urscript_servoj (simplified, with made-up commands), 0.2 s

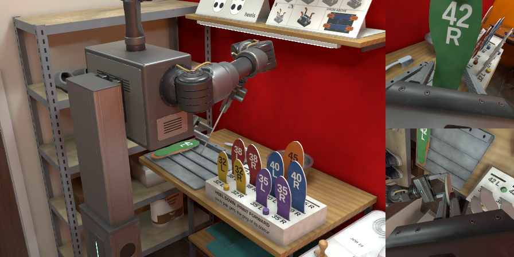R joints 94 -8 -102 59 -66 31 -52, 535 106 1076, -24 35 -91, 51 -75 -42, 5. L joints 65 53 -120 112 20 -9 -124, 490 156 957, 51 -75 -42, -84 -54 -5, 71. Torso joints 861. Base. Camera -682 -1155 1722, 59 71 -39, 76 -65 -4
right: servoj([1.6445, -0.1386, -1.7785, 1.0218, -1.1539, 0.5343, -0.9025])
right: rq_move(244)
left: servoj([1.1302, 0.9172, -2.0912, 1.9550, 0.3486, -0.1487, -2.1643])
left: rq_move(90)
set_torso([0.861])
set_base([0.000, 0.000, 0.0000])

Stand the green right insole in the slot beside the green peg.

right: rq_move(254)
left: servoj([1.1290, 0.9171, -2.0908, 1.9536, 0.3502, -0.1473, -2.1648])
left: rq_move(48)
set_base([0.000, 0.000, 0.0003])
